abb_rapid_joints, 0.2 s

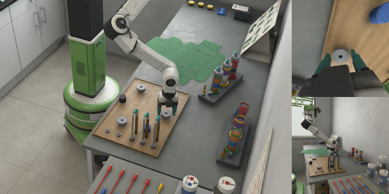R joints 102 80 -132 111 62 -56 81, 564 -357 839, 0 0 -100, -87 -50 0, 66. Torso joints 545. Base. Camera 932 -1696 2121, -26 71 -65, 92 38 6
MoveAbsJ [102.0,80.5,-131.6,110.7,62.4,-56.4,81.0], vmax, fine, tool0;
g_MoveTo 66.2;
Set_torso [545.3];
Set_base [0.0,0.0,0.0];

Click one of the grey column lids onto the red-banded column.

MoveAbsJ [102.6,78.8,-131.1,109.8,61.5,-57.3,80.2], vmax, fine, tool0;
Set_base [0.2,0.0,0.0];
